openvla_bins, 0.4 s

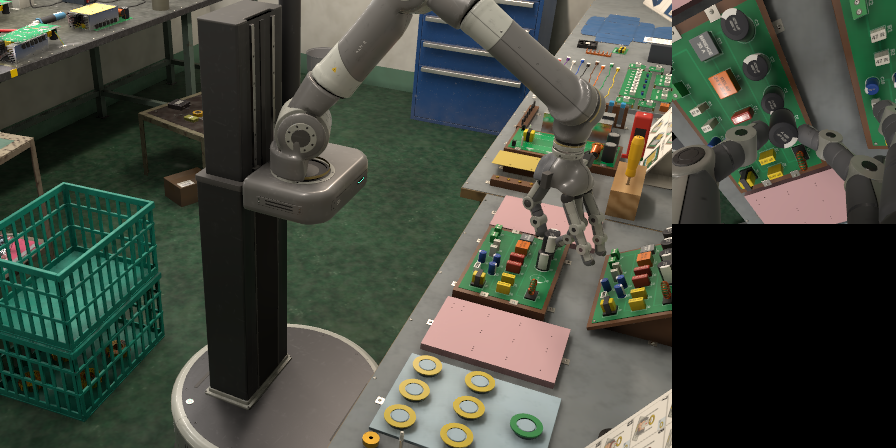R 445 18 1546, -2 87 49, 64 39 -66, 25, tips 0 -26 175, 30 95 176, 0 22 178, -30 107 171. Base. Camera 881, 3 -87 -49

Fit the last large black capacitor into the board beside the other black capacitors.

114 162 127 126 181 159 18 128 128 128 128 128 128 128 128 128 128 128 128 128 128 128
